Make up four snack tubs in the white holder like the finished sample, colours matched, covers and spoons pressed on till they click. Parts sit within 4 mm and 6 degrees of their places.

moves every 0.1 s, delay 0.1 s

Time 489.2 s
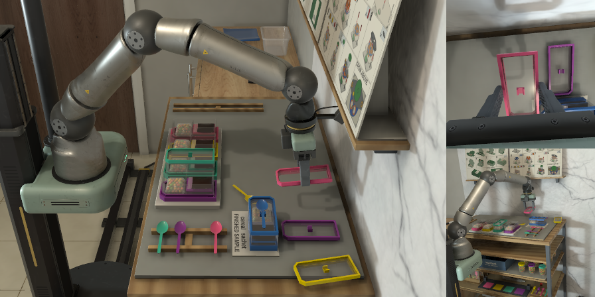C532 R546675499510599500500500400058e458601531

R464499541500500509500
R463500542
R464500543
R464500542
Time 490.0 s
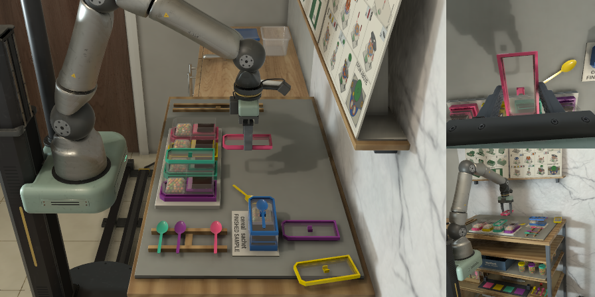C532 R516674533501600500500500400058e433582549

R465500543
R465500542
R464499542
R465499542
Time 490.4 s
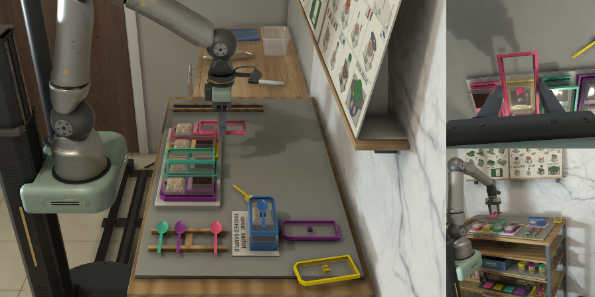C532 R498674553501600500500500400058e418577556

R465500542
R466503540
R474511531
R484518520
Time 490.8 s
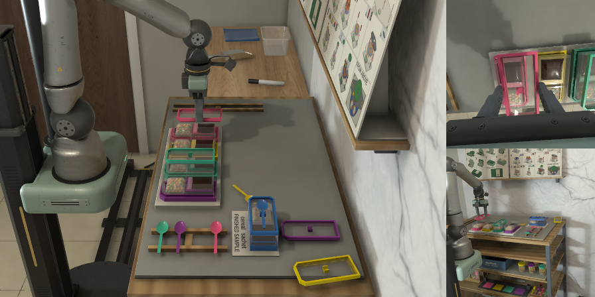C532 R483675571501600500500500400058e403575560

R493514509
hold
R500500500
hold
R500501500
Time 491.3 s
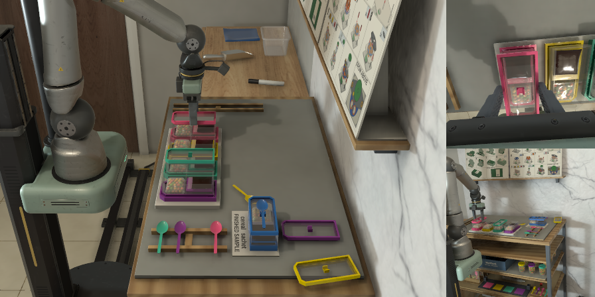C532 R480680574500600500500500400058e403575560

R500504500
R500508500
R500510500
R500510500
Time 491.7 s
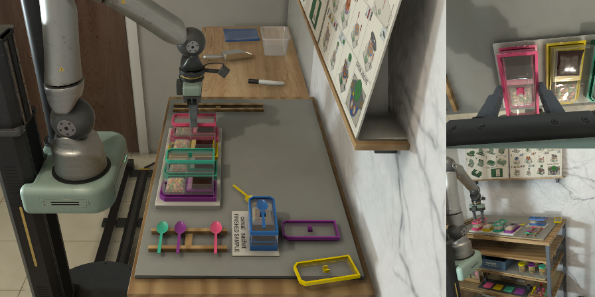C532 R480682574500600500500500400058e404575560

R500510500
R500513500
R500513500
hold
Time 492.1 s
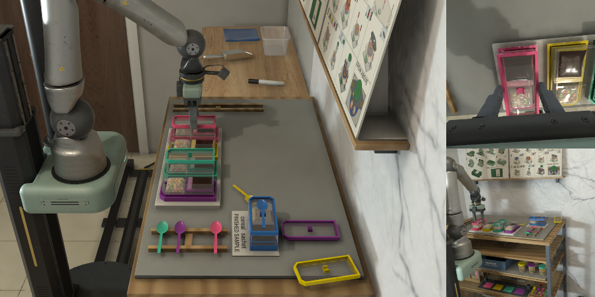C532 R480683574500600500500500400058e405575560

R500508500
R500504500
R500500500
R500496500
R500495500
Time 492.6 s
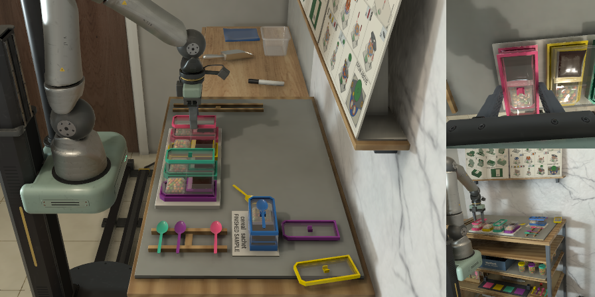C532 R480683574500600500500500400058e405576560

hold
hold
hold
R500503500
R500505500500500500515
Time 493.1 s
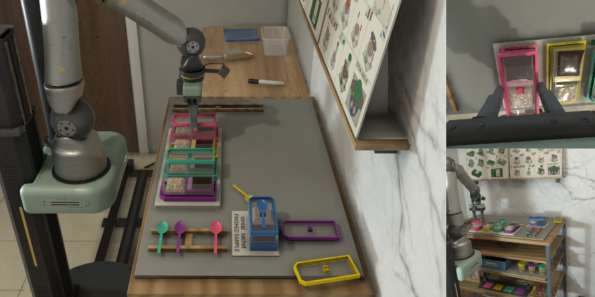C532 R480682574500600500500500400058e404576560

hold
hold
R500500500
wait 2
R503485495
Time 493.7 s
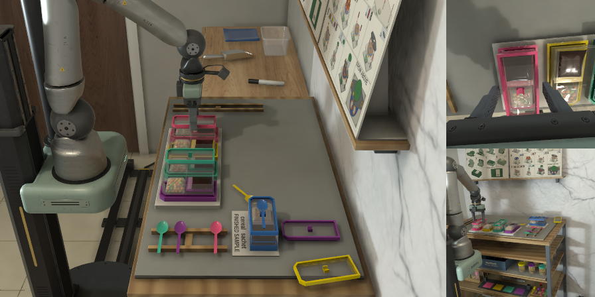C532 R480683574500600500500500400073e405576560

R507473489
R515478476
R525489463
R529496457
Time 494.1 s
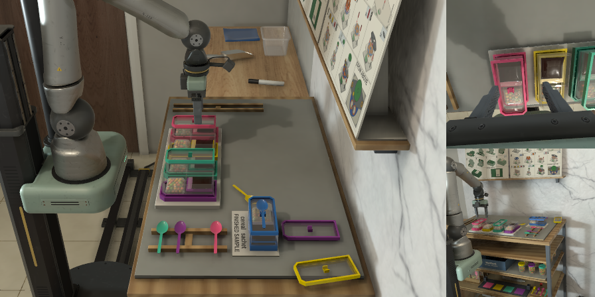C532 R485675567500600500500500400073e403575560

R529499456
R529501456
R529501457
R529500457
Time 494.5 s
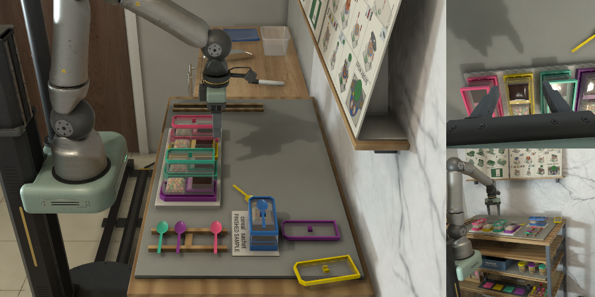C532 R498674548500600501500501400073e415577556

R529500456
R529500456
R528500457
R528500457
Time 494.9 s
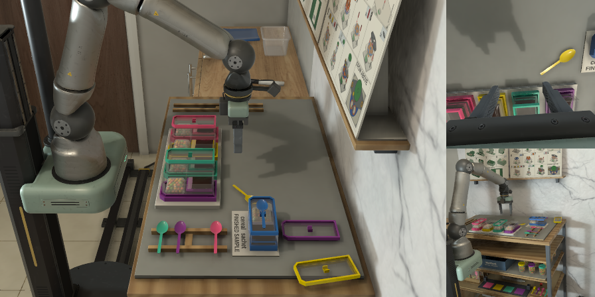C532 R511674529500600501500501400073e428580550

R529501457
R529501457
R529500456e528520475
R529500456
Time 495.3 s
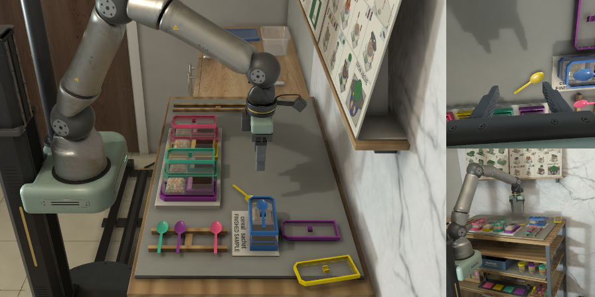C532 R522674512500600500500500400073e442587542

R529500456
R529500457
R529501457499500499500
R531501457499500493500
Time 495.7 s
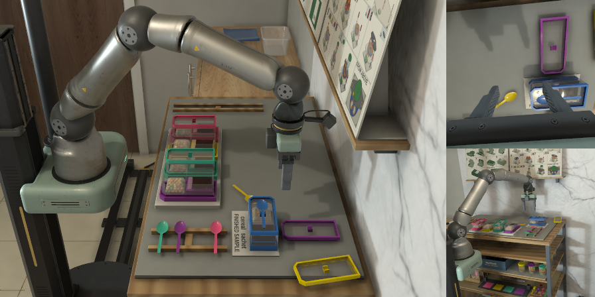C532 R537674491500600500500500400073e455599531

R531503458499500488500
R525513466500500489500
R518524477500500494500
R508526489500500503500
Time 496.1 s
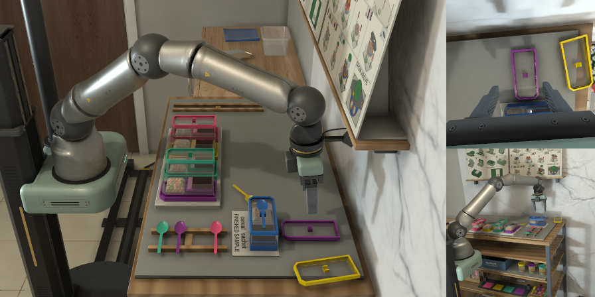C532 R549678475512599500500500400073e462611520

R500521496500500510500
R499513500500500508500
R499505500499500503500
hold
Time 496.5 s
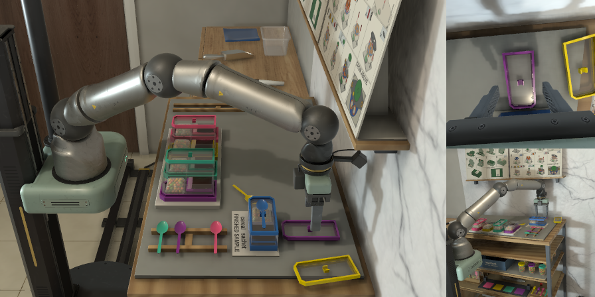C532 R550686473503600500500500400073e469621517

hold
R500511500500500501500
R499521501500500503500
R499525501
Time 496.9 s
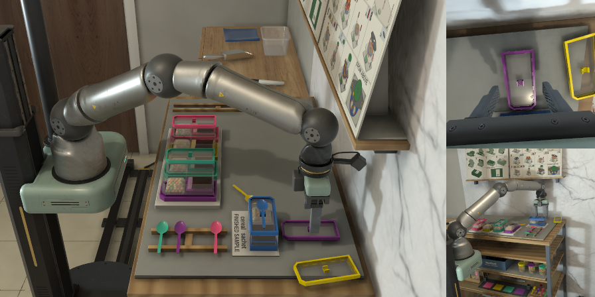C532 R549689473502600500500500400073e470621517

R500519500
R500511500
hold
hold
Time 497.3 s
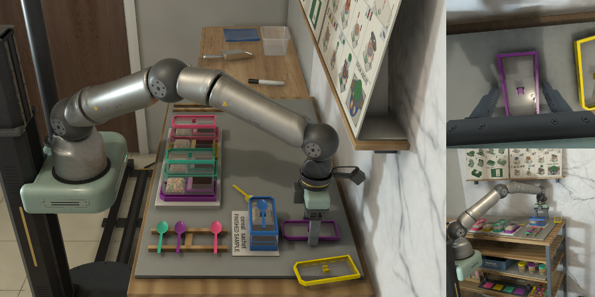C532 R549696473500600500500500400073e471624517

R500499500500500500473
hold
hold
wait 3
R500484500
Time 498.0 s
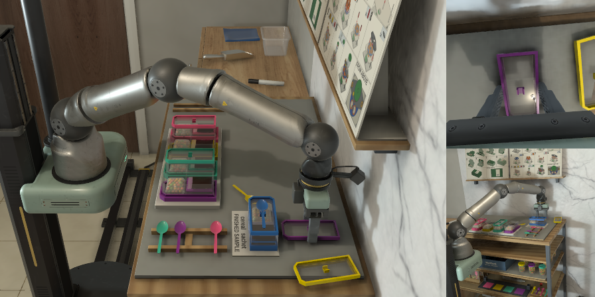C532 R549696473500600500500500400058e471624517

R500469500500500499500
R502466500500500493500
R502470500500500488500
R494470503
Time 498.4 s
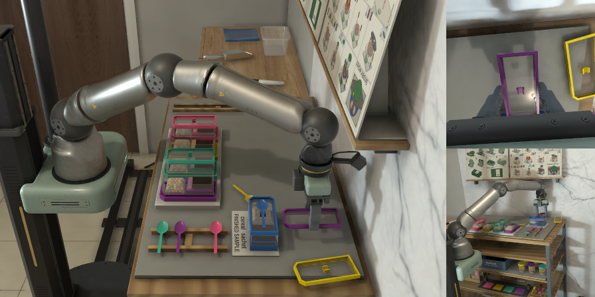C532 R550686473505600500500500400058e468620518

R486471507500500500500
R475481513501500507500
R464492517501500511500
R457498521500500508500
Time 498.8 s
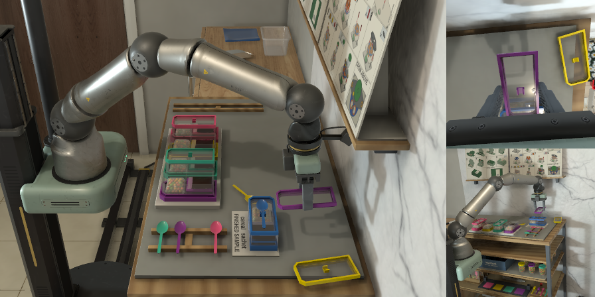C532 R543675476507600500500500400058e461609521

R453500523
R450499525
R451500525
R451500525
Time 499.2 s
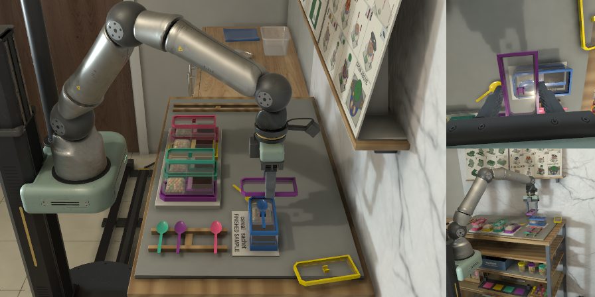C532 R523674485501600500500500400058e447593530

R451500524
R451500525
R451500525
R451500524
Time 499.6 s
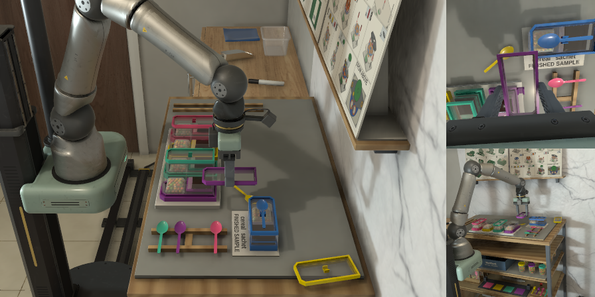C532 R501674496501600500500500400058e429582540

R454502523
R465511518
R477518511
R489514505
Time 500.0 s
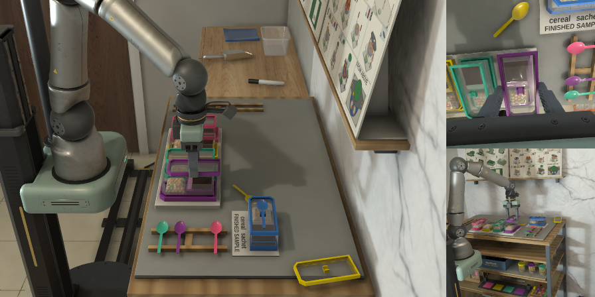C532 R482676506501600500500500400058e414577549

hold
hold
hold
R500504500
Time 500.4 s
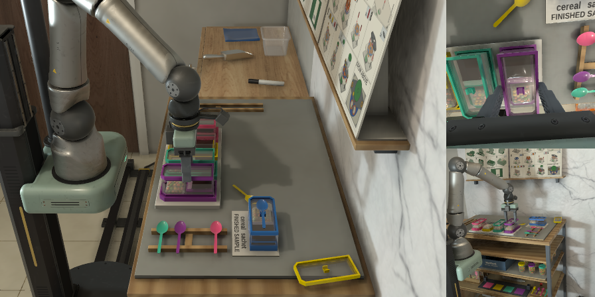C532 R479680507500600500500500400058e413577549

R500509500
R500510500
R500509500
R500509500
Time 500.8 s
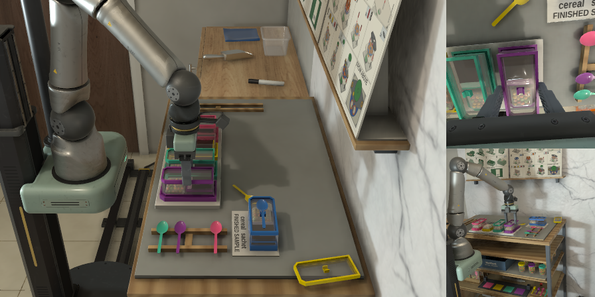C532 R479683507500600500500500400058e414577549

R500512500
R500512500
R500511500
R500507500
R500503500
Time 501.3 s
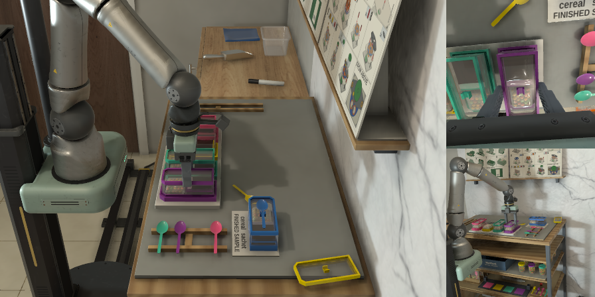C532 R479683507500600500500500400058e415577548

R500499500
R500495500
R500495500
R500497500
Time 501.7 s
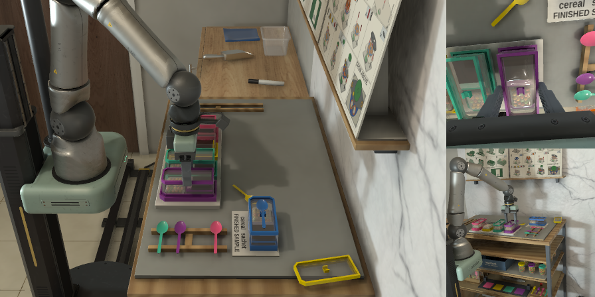C532 R479683507500600500500500400058e414577549

hold
hold
R500502500
R500505500500500500515
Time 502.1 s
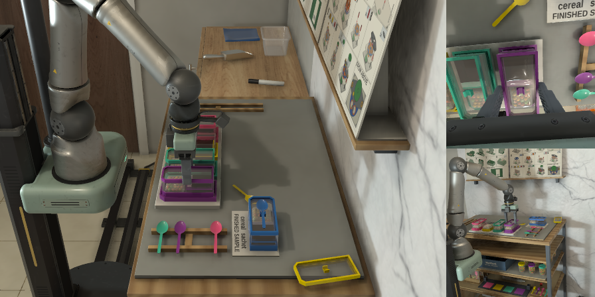C532 R479682507500600500500500400058e414577549

hold
hold
hold
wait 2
R500491500
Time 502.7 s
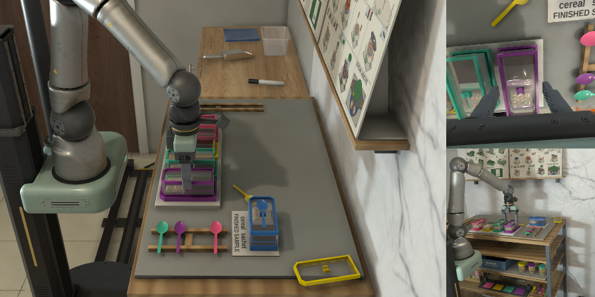C532 R479683507500600500500500400073e414577549

R500482500
R500479500
R500482500
R500490500
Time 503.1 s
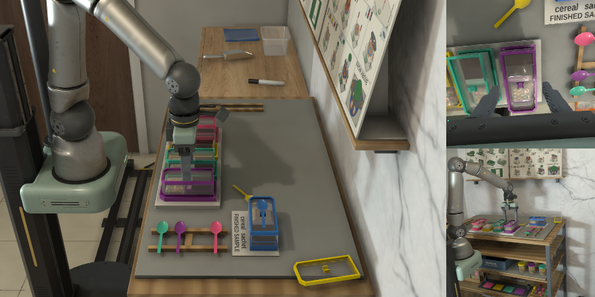C532 R479678507500600500500500400073e411577550

R500497500
hold
hold
B500499500
B500492500
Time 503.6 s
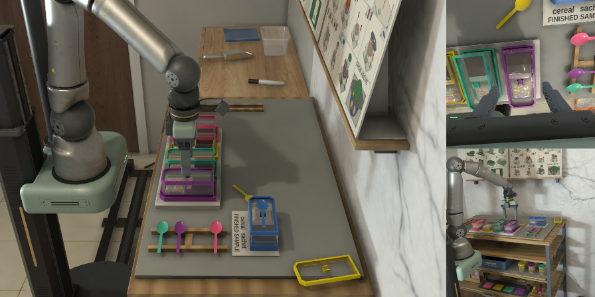C532 R479674507500600500500500400073e410576551

B500479500
B500464500
B500453500
B500445501
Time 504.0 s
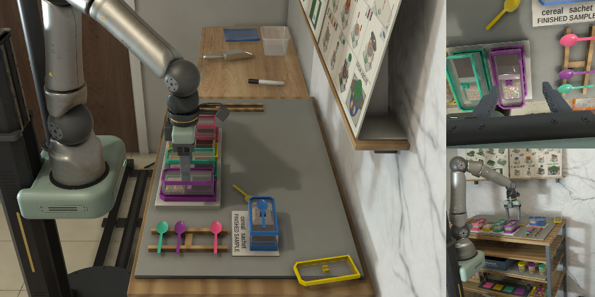C532 R479674499500600500500500400073e410576543

B500442501
B500443500
B500449500
B500458500
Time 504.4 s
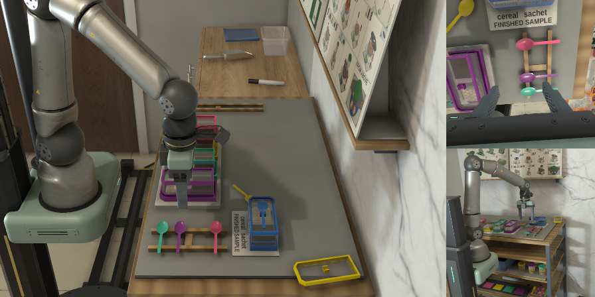C532 R479674474500600500500500400073e410576518

B500470500
B500485500
hold
hold
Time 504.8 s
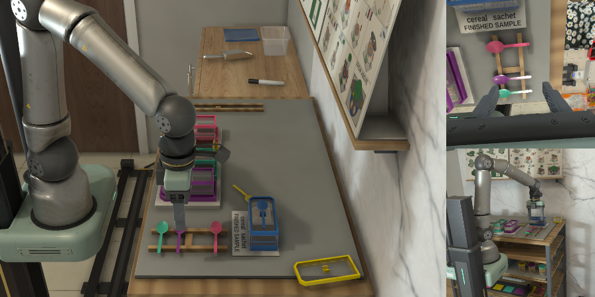C532 R479674459500600500500500400073e410576504

hold
hold
hold
R516500496500499500500
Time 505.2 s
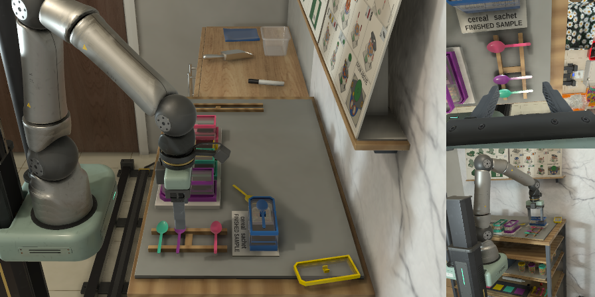C532 R479674460500600500500500400073e410576504

R533500491500498500500
R545501488500497500500
R548500487500496500500
R551500487500496500500
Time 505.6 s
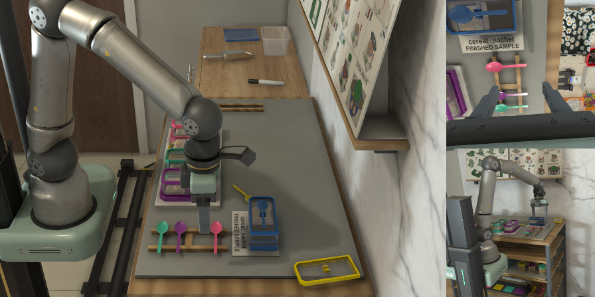C532 R494674456500600500504500400073e420579499

R551500487500496500500
R551500487500496499500
R551501486500496499500
R551500486499496500500
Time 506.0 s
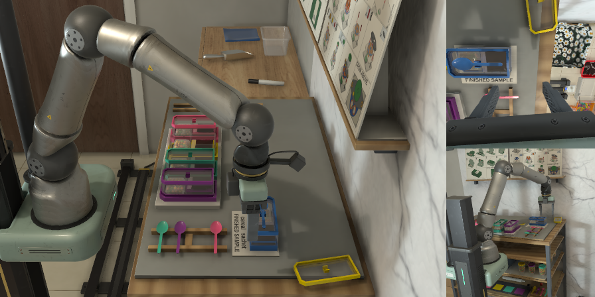C532 R517674451500600501510501400073e438586490

R550500487499497499500
R548500488500497497500
R545500488500497494500
R541501489499497489500
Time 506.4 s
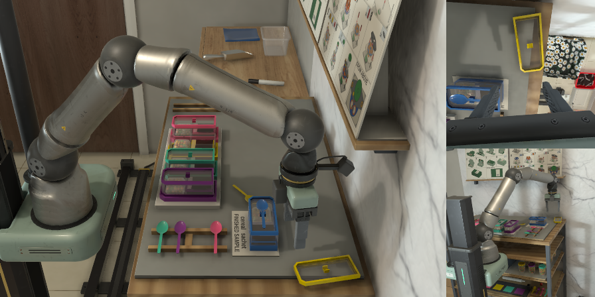C532 R538674445502600500515500401073e455599484

R537503491499497484500
R530512492499498485500
R522522494499499491500
R511526497500499502500
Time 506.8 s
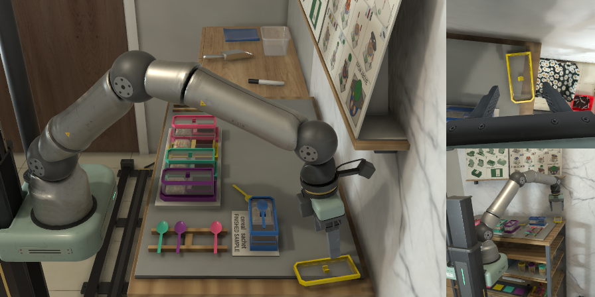C532 R552677442519598500518496402073e460605479

R501522499500500510500
R498513500500500508500
hold
hold
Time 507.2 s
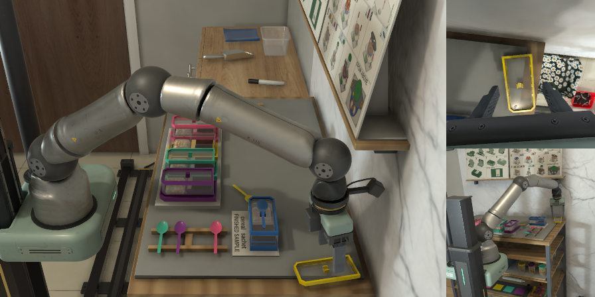C532 R554686442512599500519498402073e466612478

R500501500
R500503500500500501500
R498512500500500506500
R496521501500500510500
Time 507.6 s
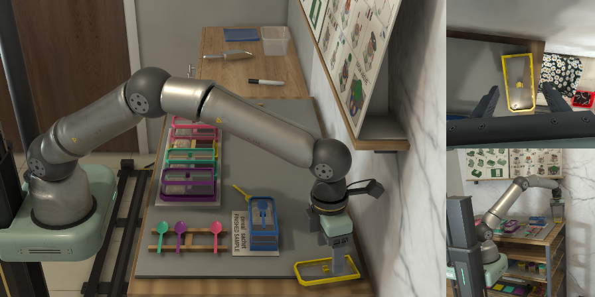C532 R554687441510600500519498402073e466612478

R497524501500500508500
R498520500500500504500
R499511500
hold
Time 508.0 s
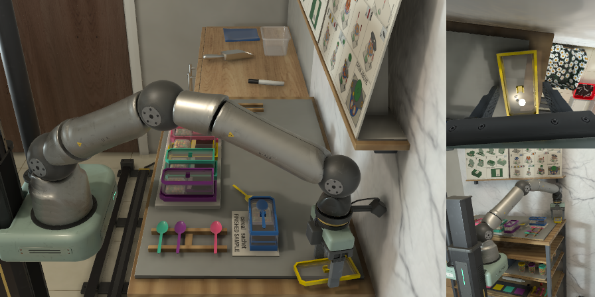C532 R553696442500600500519500402073e471619477

hold
R501500500500500500473
hold
R500500500
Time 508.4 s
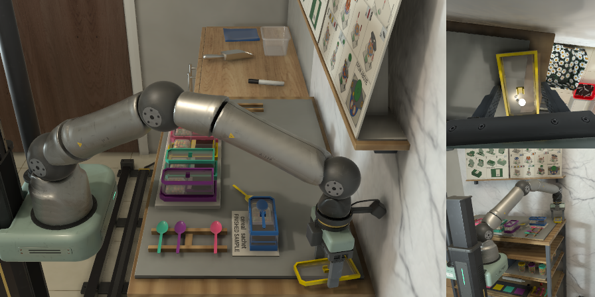C532 R553696442500600500519500402058e472620477

hold
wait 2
R500486500500500499500
R501473500500500496500
R502470500500500490500
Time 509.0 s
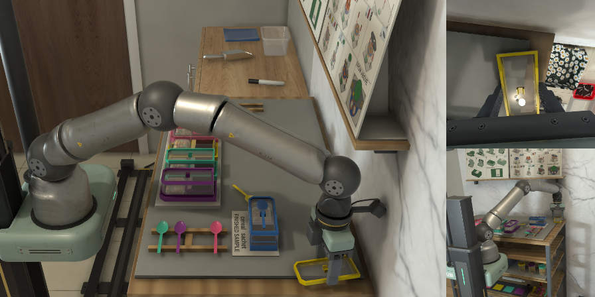C532 R553694442500600500519500402058e471619478

R504474500500500485500
R502473502500500486500
R498472506500500490500
R488477520500501500500
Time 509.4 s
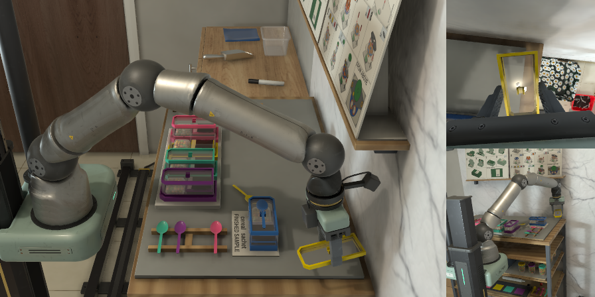C532 R554681442518598500519496402058e462607479

R475484534500502511500
R470493542501502516500
R468498544501502516500
R468500544500502510500
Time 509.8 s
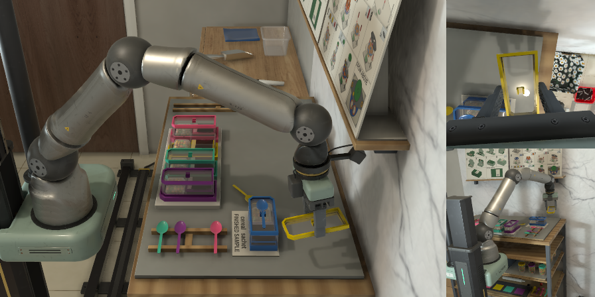C532 R545674455509600500517498401058e457599486

R469501545500502504500
R470500545500502501500
R471500545500502501500
R471500545500503501500
